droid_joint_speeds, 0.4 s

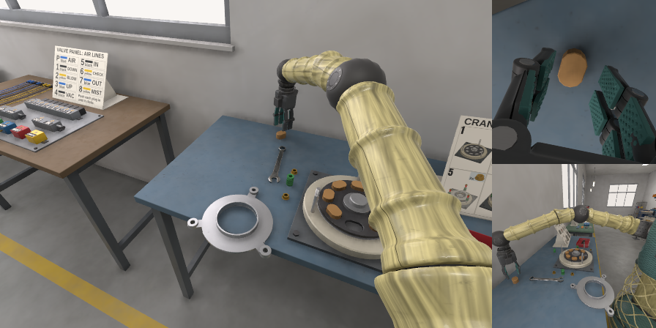R joints 108 19 17 37 -23 -73 -111, 1014 -450 73, -1 -1 -100, -97 -26 1, 49. Torso joints 568. Base. Camera 133 -25 608, 75 -22 -62, -28 -96 0

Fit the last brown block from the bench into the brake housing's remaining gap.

[-0.07, -0.01, 0.00, 0.00, 0.01, 0.07, 0.01, 0.56, 0.000, 0.000, 0.000, 0.000]
